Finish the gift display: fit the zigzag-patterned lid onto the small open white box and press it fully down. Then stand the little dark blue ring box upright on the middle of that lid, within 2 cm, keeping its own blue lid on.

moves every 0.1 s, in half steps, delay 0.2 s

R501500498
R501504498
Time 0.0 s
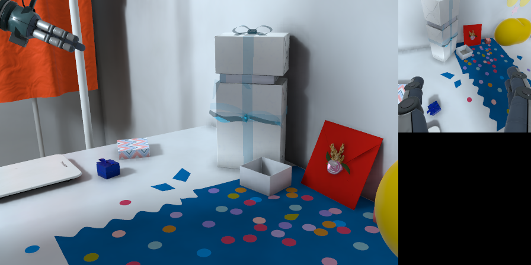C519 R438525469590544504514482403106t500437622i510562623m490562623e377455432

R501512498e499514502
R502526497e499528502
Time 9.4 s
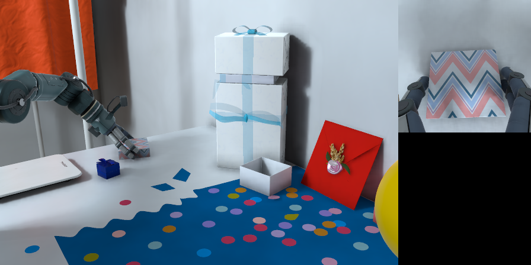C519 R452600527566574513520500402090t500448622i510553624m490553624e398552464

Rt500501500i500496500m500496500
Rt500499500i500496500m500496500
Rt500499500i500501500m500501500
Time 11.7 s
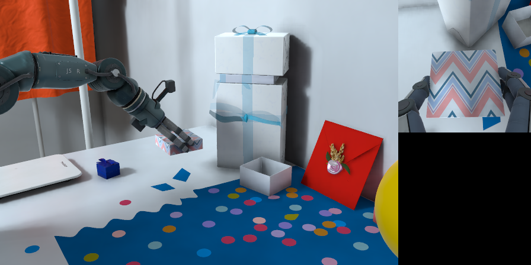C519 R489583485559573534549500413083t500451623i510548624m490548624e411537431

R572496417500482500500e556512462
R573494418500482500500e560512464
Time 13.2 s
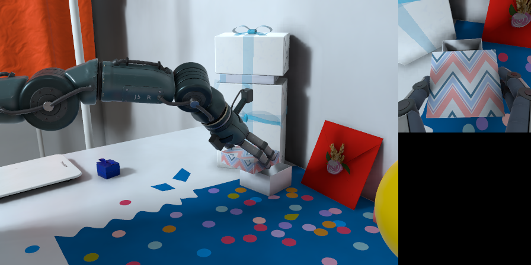C519 R524582460550573547569500427083t500451623i510548624m490548624e440541421

hold
R498498499
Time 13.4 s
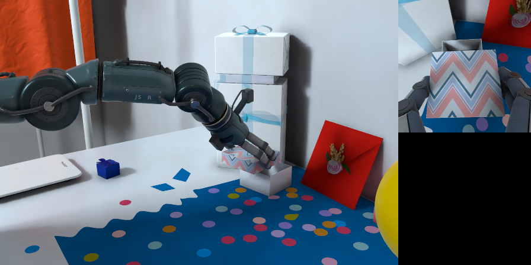C519 R524582460550573547568500427083t500451623i510548624m490548624e440541421

hold
R500500500
R509502505504500500500
R519508514509498501500
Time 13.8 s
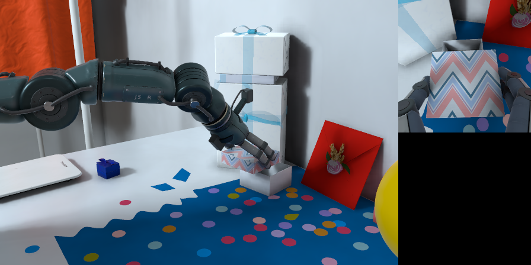C519 R524582460550573547569500427083t500451623i510548624m490548624e440541421

R534514525512498500500
R541520532514498499500
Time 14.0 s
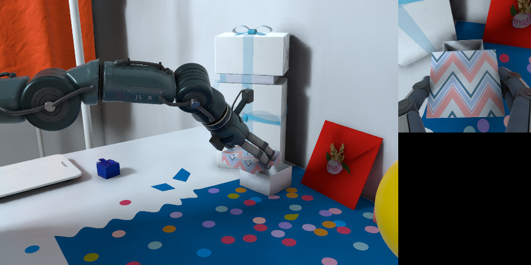C519 R526583462549572548569502427083t500451623i510548624m490548624e443542421

R534520528514500499500
R520518517510500499500
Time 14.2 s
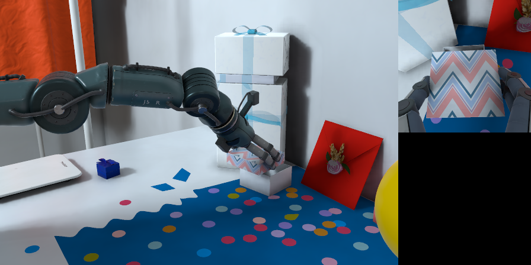C519 R530585465549570552569505428083t500451623i510548624m490548624e447544422

R507510507
hold
